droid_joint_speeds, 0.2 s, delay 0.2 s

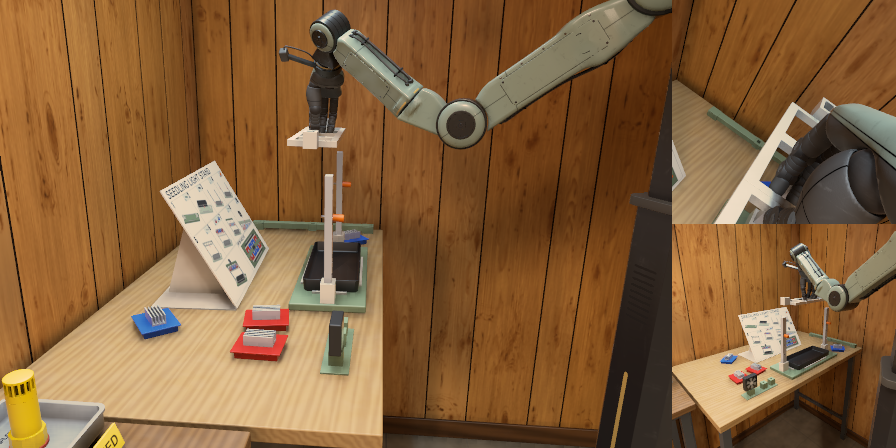R joints -58 46 83 -38 -108 58, 537 511 368, 6 7 -100, 95 -30 3, 10, tips 20 42 148, 27 71 150, 5 71 149, -16 70 145. Torso joints 769. Base. Camera -729 830 489, 92 -27 -27, -28 -96 1

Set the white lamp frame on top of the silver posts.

[0.01, 0.01, -0.02, 0.01, 0.01, 0.00, 1.00, 0.000, 0.000, 0.000, 0.000, 0.000, 0.000, 0.000, 0.000, 0.000, 0.000, 0.000, 0.000, 0.000, -0.152, 0.001, -0.05]
